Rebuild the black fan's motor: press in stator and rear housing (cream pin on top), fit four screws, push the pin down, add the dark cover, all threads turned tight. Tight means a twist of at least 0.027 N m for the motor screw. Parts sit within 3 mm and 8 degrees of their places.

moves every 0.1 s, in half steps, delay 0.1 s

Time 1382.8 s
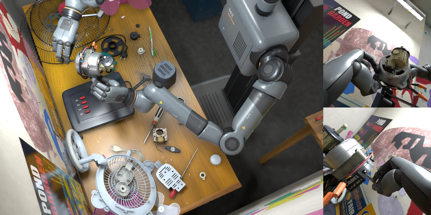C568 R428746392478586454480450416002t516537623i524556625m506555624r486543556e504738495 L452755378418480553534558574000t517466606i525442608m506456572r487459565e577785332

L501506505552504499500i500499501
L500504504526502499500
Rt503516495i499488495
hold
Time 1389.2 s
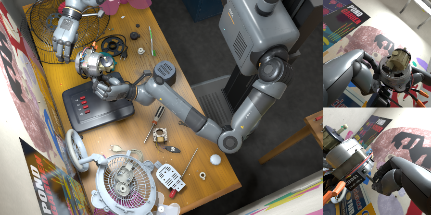C568 R428746393478586454480450416002t517537623i524556625m506555624r486543556e504738496 L452755378415482549532556576000t517462606i524451606m506455563r486457556e577784331

Li499510494
hold
Rt502517494i499489496m500496499
Lt503492497i499505497m500501503r500501502
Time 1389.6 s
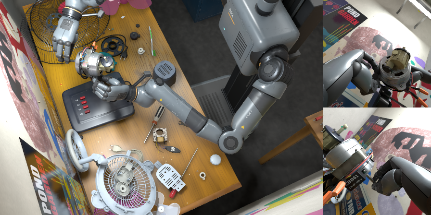C568 R428746393478586454480450416002t517537623i524556625m506555624r486543556e504738495 L452755378415482549532557576000t516461605i524452606m506455563r486457556e577784331

R501500498 L495496501497502501500t502501500i500495500m500500506r500501505
Lt502507502i501488502m500502508r500503507
L495496501502500501500t502508502i501488503m500501508r500502507
L499498502518504501500t501507502i501490503m500500506r500501505
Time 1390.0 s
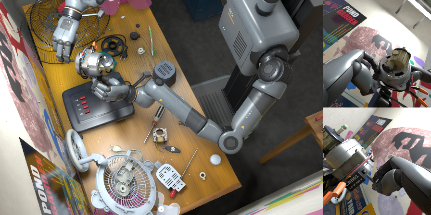C568 R428746392478586454480450416002t516537623i524556625m506555625r486543556e504738495 L452755378415482550532557575000t517464606i525444607m506457571r487460563e577784331

L500502504532506501500t500506503
L498504503541508502500t500505503i500499501
L500504504538508502500t500505503i500501500
L500502504524504503500
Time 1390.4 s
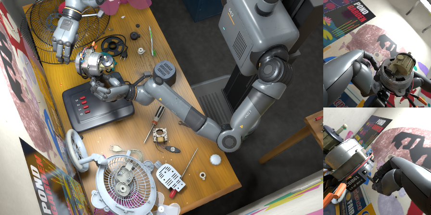C568 R428746392478586454480450416002t516537623i524556625m506555625r486543556e504738495 L452755378418470548535539585004t518468606i525438609m506456575r487460566e576789336

hold
hold
hold
L499496502501494494500t500500501i500503500
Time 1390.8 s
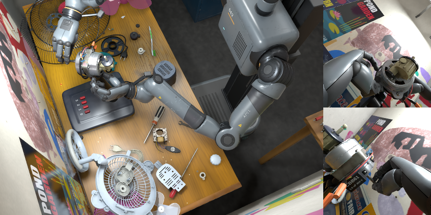C568 R428746392478586454480450416002t516538623i524556625m506555625r486543556e504738495 L452755378418466547536533587006t518470608i525439609m506456575r487460566e576790337

L500496504504488486500t499499500i499505500
L500496504501488487500
L497498505499492490500t500498499i500501499
L497498505t501495498i500503498m500500498r500499499
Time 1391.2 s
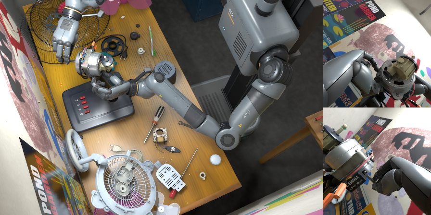C568 R428746392478586454480450416002t516538623i524556625m506555625r486543556e504738495 L452755378413472540532529590005t517470608i525441610m506456575r487460566e575789337

L497498505498498499500t501492497i500506496m500500497r500500497
L496498502m500500497
Lm500500497r500500497
Lm500500497r500500497
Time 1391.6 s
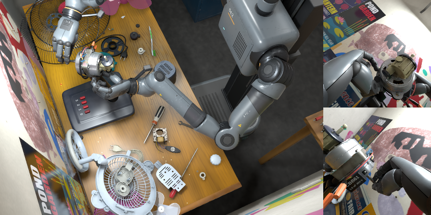C568 R428746392478586454480450416002t516538623i524556625m506555625r486543556e504738495 L452755378412474539531530590005t517470607i525440609m506456572r487460563e575789337

Lm500500497r500500497
hold
Lm500500497r500500497
Lt501491497i499509496m500500497r500499498
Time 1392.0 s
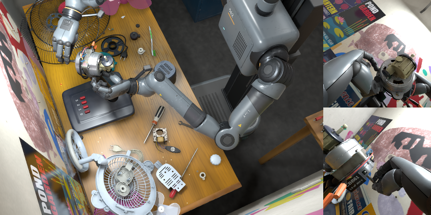C568 R428746392478586454480450416002t516538623i524556625m506555625r486543556e504738495 L452755378412474539531530590005t517470607i525440609m506456569r487460560e575789337

L497498501495502504500t502486495i499513493m500500497
L499496502491504506500t502484494i499515492m500500497r500499499
Rt504516494m500495497 L500498500t501489495m500499498r500499499
L500498496497502501500t500503502i501493505m500500510r500501509
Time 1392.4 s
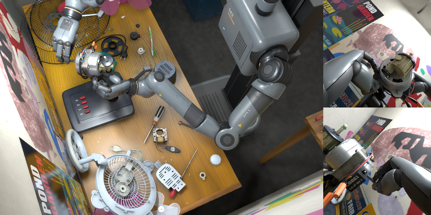C568 R428746393478586453480449416002t516538623i524557625m506555625r486543556e504738495 L452755379413473542532534588000t518462605i524450604m506456565r487459558e575789337

Lt500503502
R501502498 L500498496t500503502i501493504m500501508r500501506
Lt500502502i501494503m500500502r500500502
R501500498 Li500498501
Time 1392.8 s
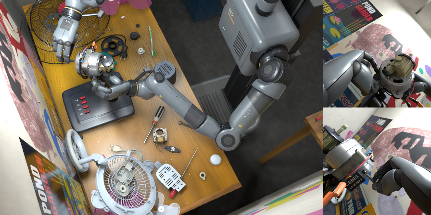C568 R428746393478586454480450416002t517538623i524557625m506555624r486543556e504738495 L452755378414473543533534588000t518464606i525443609m506457575r487460566e576789336

Li500501500
R500500500 L498500503i500501500
Lt499502502
hold
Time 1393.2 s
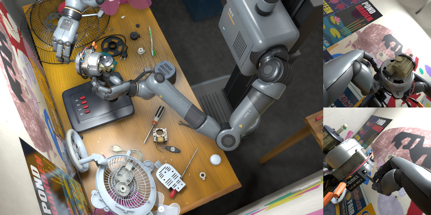C568 R428746393478586454480450416002t517538623i524557625m506555624r486543556e504738495 L452755378414473542533534588000t518464607i525442609m506457575r487460567e576789336

hold
L496500502504498498500
L493500503508496495500
L493500503507496497500
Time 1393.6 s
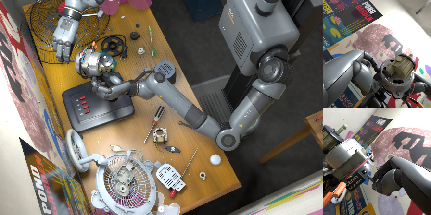C568 R428746393478586454480450416002t517538623i524557625m506555624r486543556e504738495 L452755378413473541532532589000t517464607i525442609m506457575r487460567e575789337

L493500503504498498500
Lt499503503
Lt499504503
hold
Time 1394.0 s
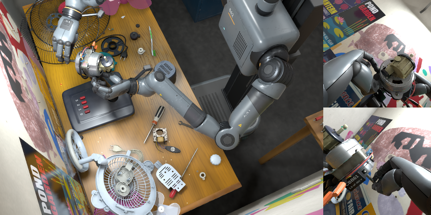C568 R428746393478586454480450416002t517538623i524556625m506555624r486543556e504738495 L452755378412474539531530590000t517464607i525442609m506457575r487460567e575789337

hold
Lt500503502i500506500
Lt500502501
Li500506499
Lt500498500i500502498
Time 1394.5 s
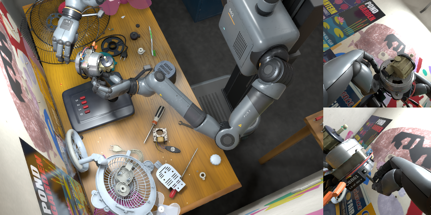C568 R428746393478586454480450416002t517537623i524556625m506555624r486543556e504738495 L452755378412474539531530590000t517464607i524447609m506457575r487460567e575789337

Lt501492497i499506495m500500498r500500498
Lt502487494i499511491m500500497r500500497
Lt502486494i499513491m500500497r500500497
Li499514491m500500497r500500497
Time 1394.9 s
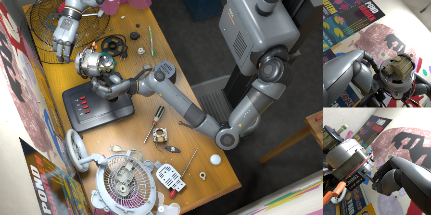C568 R428746393478586454480450416002t517538623i524556625m506555624r486543556e504738495 L452755378412474539531530590000t517463606i525446609m506457572r487460564e575789337

Lm500500497r500500497
Lm500500497r500500497
hold
Li499514490m500500497r500500497
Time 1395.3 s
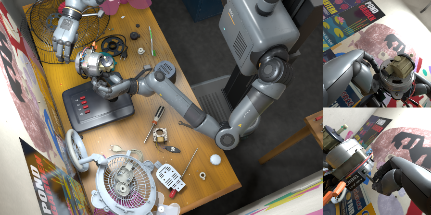C568 R428746393478586454480450416002t517538623i524556625m506555624r486543556e504738495 L452755378412474539531530590000t517463606i525446609m506456568r487460561e575789337

hold
L495500501492500502500m500500497r500499498
L495498501478502505500
L493498500468504506500
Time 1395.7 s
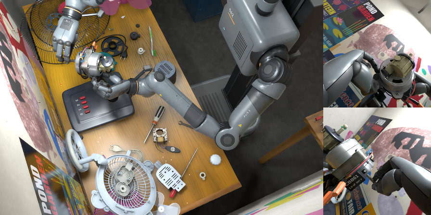C568 R428746393478586454480450416002t517538623i524557625m506555624r486543556e504738495 L452755378412475541531537588000t518463606i525446609m506456565r487459558e575788336

L493496500464506506500m500499498r500499499
L493496500464506506500e503472476
L495496501465504507500
L495496501474504505500r500499499
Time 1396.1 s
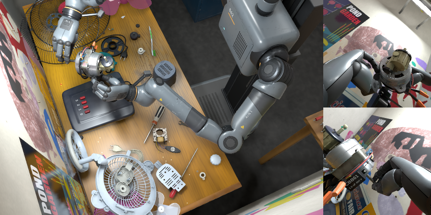C568 R428746393478586454480450416002t517537623i524556625m506555624r486543556e504738496 L452755378415482550532559574000t518464607i525446609m506455563r487458557e577784331

L493498503486502501500
L495498504
hold
hold
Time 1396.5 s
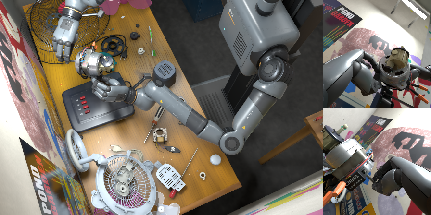C568 R428746393478586454480450416002t517537623i524556625m506555624r486543556e504738495 L452755378416485552532563570000t518464607i525446609m506455563r486458556e577783330

Lt501493497i500507496
L495498504497500501500t500499500i500501500
Lt500501500i500499500
Ri499488495m500496499 L496498502502502501500t500502500i500498500
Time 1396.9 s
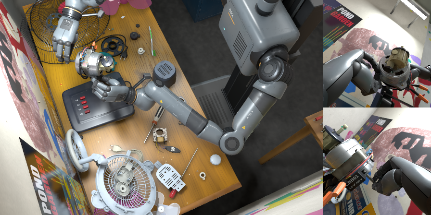C568 R428746393478586454480450416002t517537623i524556625m506555624r486543556e504738495 L452755378416485552532564570000t518464607i525446609m506455563r486458556e577783330

L498500503521504501500t500503500i500497500
L500502504542506500500t500504501i500496501
L500504504552506499500t500505501i501495501
L501506503549506500500t500505501i501495501
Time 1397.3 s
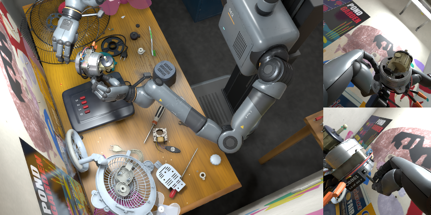C568 R428746393478586454480450416002t517537623i524556625m506555625r486543556e504738495 L452755378418473550535545582001t518467606i525443609m506455563r486457556e576788334

L499504502532504501500t500505501
Lt500502500i500497500
Lt500498500
Lt500497500
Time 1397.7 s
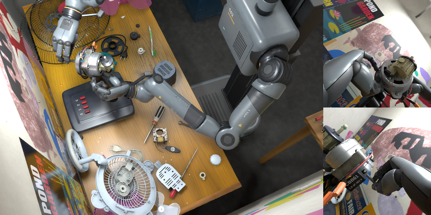C568 R428746393478586453480450416002t517538623i524556625m506555625r486543556e504738495 L452755378418466547536533587007t518470607i525439609m506455563r486457556e576790337

Lm500501503r500501503
Lt499498500m500501504r500501504
L500498500498496496500t499496500i500504500m500500511r500502510
L502498501493488489500m500500509
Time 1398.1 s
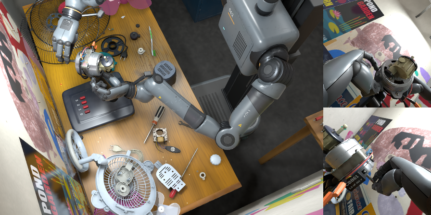C568 R428746393478586453480450416002t517538623i524556625m506555625r486543556e504738495 L452755379418467546536533587004t518468607i525439609m506457569r487459562e576790337

L502498501493488489500t500499500i500502499
Lt501498499i500502498m500500501r500499500
Lt501497499i500503498m500500498r500500498
Lt501496499i500503499m500500497r500500497
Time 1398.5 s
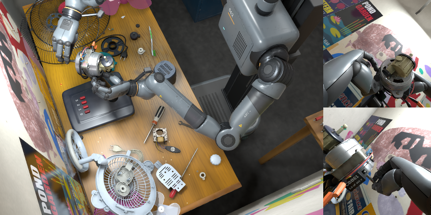C568 R428746393478586453480449416002t517538623i524556625m506555625r486543556e504738495 L452755378414473543533534588000t518466606i525442607m506456574r487459566e576789336

L499498502501498498500t500496499i500503499
L496498502508496495500t500496499i500503499m500500498r500500498
L497498501509496496500t500496499i500504499m500500498
Lm500500497r500499498
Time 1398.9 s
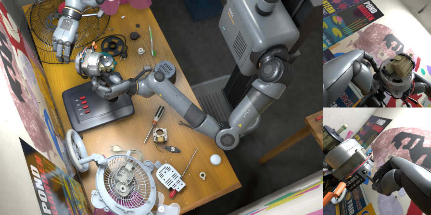C568 R428746393478586454480450416002t517538623i524556625m506555625r486543556e504738495 L452755379412473540532530590000t518463606i525445607m506456571r487460563e575789337

R501502498 L496500500501498498500t501495499i500505498m500500497r500499498
Lt501494498i500506497m500500497r500500497
Lt501495499i500505498m500500497r500500497
Lt501492497i499507496m500499498r500499498
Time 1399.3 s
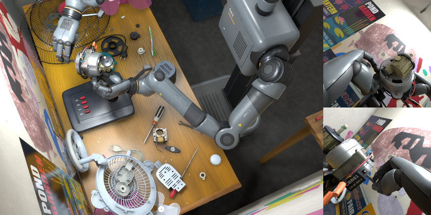C568 R428746393478586454480450416002t517538623i524556625m506555625r486543556e504738496 L452755378412474539531529590000t518463606i525445607m506456567r487459560e575789337

L495500501503500499500i499508496m500499500
Rt502516494 L495500501504500500500t501491496m500500501
Lt501490496i499509495r500500501
Lt502489496
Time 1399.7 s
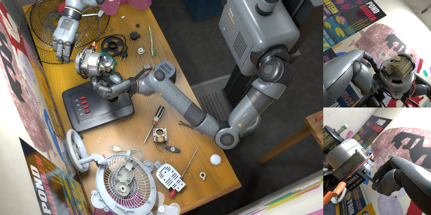C568 R428746393478586454480450416002t516538623i524556625m506555625r486543556e504738496 L452755378412473538531528591000t517463606i525445608m506456567r487458559e575790338

Lt502489495i499510494
L495498501490502501500
L494498499475504503500t502488494i499511493r500500499
L494496499466504505500t502487494i499512493m500500499e501476475
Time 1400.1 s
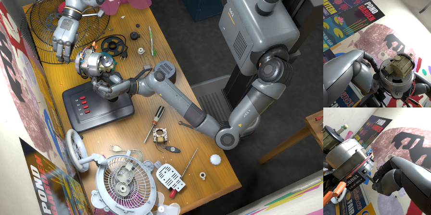C568 R428746393478586454480450416002t516537623i524556625m506555625r486543556e504738496 L452755378413475542532536588000t517463606i525445608m506456567r487458559e576789336

L494496499464504506500
L494496499464504506500t503486493i499513492
L493496500464506506500
L495496501474504505500t503484492i499513491r500500499
